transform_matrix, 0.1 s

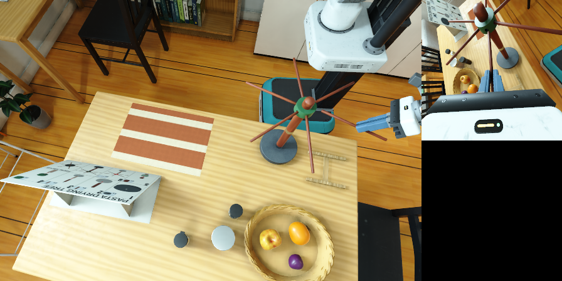R 154 627 1108, 66 -3 -75, -42 -84 -34, 7. Base. Camera 552 942 1719, 4 -38 -93, -100 -6 -2
matrix: 0.619 -0.419 0.664 0.154 -0.538 -0.842 -0.030 0.627 0.572 -0.338 -0.747 1.108; gripper: 0.007
base: 0.000 0.000 0.000

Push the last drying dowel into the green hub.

matrix: 0.621 -0.416 0.665 0.165 -0.538 -0.843 -0.025 0.631 0.571 -0.342 -0.747 1.101; gripper: 0.000
